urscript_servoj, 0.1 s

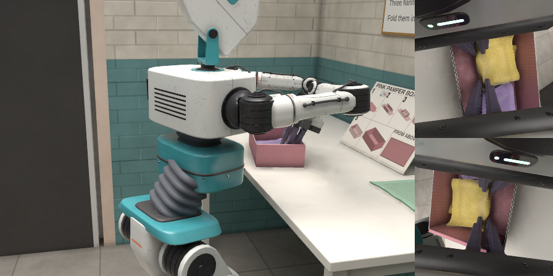R joints 94 19 -97 81 115 -77 6, 451 5 41, -23 29 -93, 75 -56 -36, 10. L joints 92 2 -96 47 104 -106 -81, 502 74 41, -34 14 -93, -74 57 35, 8. Torso joints 266. Base. Camera -733 -1056 536, 58 77 -27, 80 -60 1
servoj([1.6352, 0.3268, -1.6902, 1.4076, 2.0007, -1.3451, 0.1112]) # right
rq_move(236) # right
servoj([1.6031, 0.0418, -1.6811, 0.8206, 1.8106, -1.8564, -1.4187]) # left
rq_move(239) # left
set_torso([0.266])
set_base([0.000, 0.000, 0.0000])

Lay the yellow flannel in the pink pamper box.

servoj([1.6390, 0.3201, -1.6959, 1.4016, 1.9922, -1.3514, 0.1138]) # right
rq_move(244) # right
servoj([1.6017, 0.0330, -1.6822, 0.8113, 1.8013, -1.8482, -1.4199]) # left
rq_move(244) # left
